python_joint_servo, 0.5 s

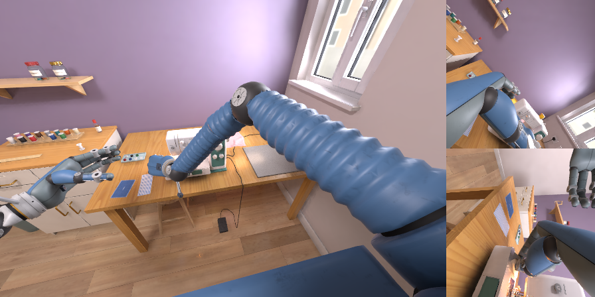R joints 100 -13 34 79 7 42 -102, 818 177 864, 80 -17 -57, 25 97 6, 0, tips 27 65 198, 30 89 201, 11 70 104, -19 67 92. L joints 129 68 6 113 82 -46 -88, 632 342 1087, 25 -97 -3, -97 -25 3, 154, tips 26 17 196, 37 -167 198, 7 -168 200, -22 -169 194. Torso joints 315. Camera 107 -11 1493, 78 -17 -60, -20 -98 1
right.servo_j([1.746, -0.231, 0.597, 1.374, 0.120, 0.726, -1.782])
right.gripper.move(0.000)
right.move_thumb(0.027, 0.065, 0.198)
right.move_index(0.030, 0.089, 0.201)
right.move_middle(0.011, 0.070, 0.104)
right.move_ring(-0.019, 0.067, 0.092)
left.servo_j([2.256, 1.188, 0.105, 1.967, 1.434, -0.801, -1.532])
left.gripper.move(0.154)
left.move_thumb(0.026, 0.017, 0.196)
left.move_index(0.037, -0.167, 0.198)
left.move_middle(0.007, -0.168, 0.200)
left.move_ring(-0.022, -0.169, 0.194)
torso.move(0.315)

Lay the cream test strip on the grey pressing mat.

right.servo_j([1.854, -0.227, 0.627, 1.496, 0.192, 0.759, -1.800])
right.move_thumb(0.029, 0.090, 0.190)
right.move_index(0.034, 0.063, 0.191)
right.move_middle(0.011, 0.072, 0.101)
right.move_ring(-0.019, 0.069, 0.090)
left.servo_j([2.255, 1.188, 0.106, 1.967, 1.435, -0.801, -1.533])
